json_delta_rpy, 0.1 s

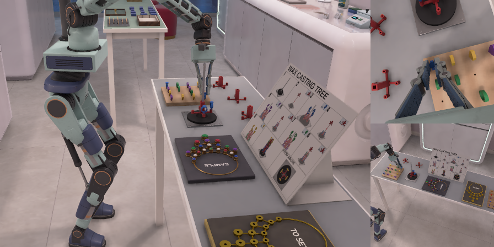R 569 -179 55, 8 -42 -90, -98 -20 0, 13. Base. Camera 516 -1766 658, -1 90 -43, 100 3 3

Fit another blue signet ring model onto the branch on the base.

{"arm": {"position": {"x": -1.7, "y": -4.8, "z": 11.7}, "grip": 0.08}}
